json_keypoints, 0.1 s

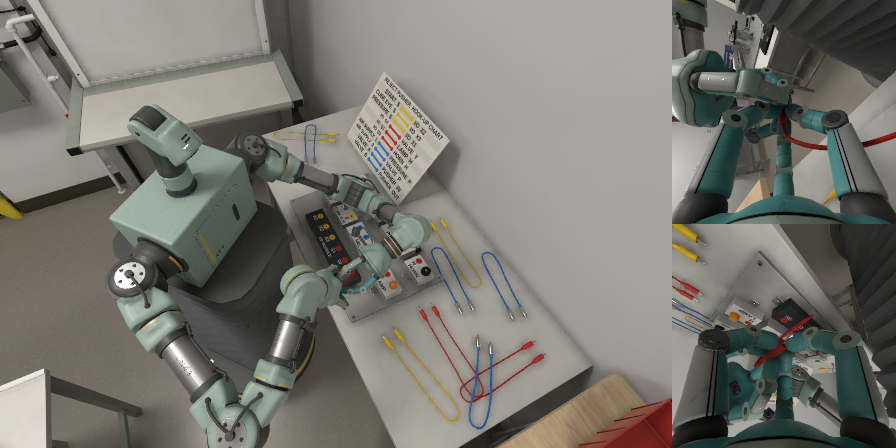R 393 21 152, 7 47 -88, -92 37 12, 9, tips 0 -16 132, 9 6 131, -10 7 131. L 409 35 168, -54 -75 -39, -49 66 -57, 7, tips 0 11 145, 11 -6 146, -10 -6 145. Base. Camera 564 -352 1044, -23 52 -82, 91 41 0
{"right": {"points": [383.9, -34.8, 257.3, 406.4, 15.9, 149.9, 379.4, 26.7, 153.3], "thumb": [0.0, -15.5, 131.6], "index": [8.8, 5.8, 131.0], "middle": [-9.8, 6.6, 131.2]}, "left": {"points": [474.2, 124.0, 214.1, 402.5, 43.3, 160.0, 415.8, 25.7, 175.4], "thumb": [0.0, 10.6, 145.4], "index": [10.6, -5.9, 145.6], "middle": [-10.2, -5.7, 145.2]}, "base": [0.0, 0.0, 0.000]}

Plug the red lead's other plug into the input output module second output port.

{"right": {"points": [383.7, -34.8, 257.5, 401.9, 17.5, 150.6, 383.5, 24.9, 152.9], "thumb": [0.0, -8.4, 127.4], "index": [8.8, 0.7, 129.1], "middle": [-10.2, 1.3, 129.8]}, "left": {"points": [474.3, 124.2, 214.1, 400.7, 46.0, 157.8, 417.8, 23.4, 177.5], "thumb": [0.0, -8.6, 132.9], "index": [-17.1, 9.2, 123.9], "middle": [15.5, 8.8, 124.4]}}
